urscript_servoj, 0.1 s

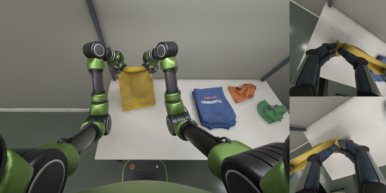R joints -15 31 105 27 -94 134, 651 -32 1201, 29 0 -96, -37 -92 -11, 0, tips 0 -8 145, 12 9 145, -12 8 146. L joints 0 29 109 37 -100 127, 649 158 1200, 28 0 -96, 38 -92 12, 0, tips 0 7 145, 12 -10 146, -12 -9 146. Torso joints 747. Base. Head 0 57. Camera 105 1 1739, 54 0 -84, 0 -100 0
servoj([-0.2535, 0.5450, 1.8290, 0.4783, -1.6337, 2.3412]) # right
rq_move(255) # right
set_thumb([0.000, -0.008, 0.145]) # right
set_index([0.012, 0.009, 0.145]) # right
set_middle([-0.012, 0.008, 0.146]) # right
servoj([0.0050, 0.5082, 1.8950, 0.6467, -1.7478, 2.2188]) # left
rq_move(255) # left
set_thumb([0.000, 0.007, 0.145]) # left
set_index([0.012, -0.010, 0.146]) # left
set_middle([-0.012, -0.009, 0.146]) # left
set_torso([0.747])
set_base([0.000, 0.000, 0.0000])
set_head([0.0006, 1.0000])

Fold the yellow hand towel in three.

servoj([-0.2473, 0.6298, 1.7785, 0.4680, -1.6406, 2.3634]) # right
set_thumb([0.000, 0.019, 0.128]) # right
set_index([0.012, -0.011, 0.136]) # right
set_middle([-0.012, -0.013, 0.135]) # right
servoj([0.0036, 0.6004, 1.8361, 0.6397, -1.7544, 2.2355]) # left
set_thumb([0.000, -0.021, 0.127]) # left
set_index([0.012, 0.012, 0.135]) # left
set_middle([-0.012, 0.013, 0.135]) # left
